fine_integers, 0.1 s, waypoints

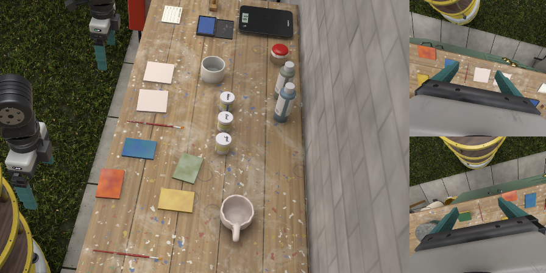R 506 -83 295, 0 0 -100, 0 100 0, 110. L 543 404 250, 0 0 -100, 0 100 0, 101. Camera 862 -637 1211, 0 63 -78, 99 10 7
50595,-8321,29518,-4,-31399,24,11000,54306,40380,24978,1,-31388,27,10058

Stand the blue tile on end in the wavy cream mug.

50598,-8355,29499,-6,-31407,10,11000,57942,36803,21636,-6,-31407,10,8800
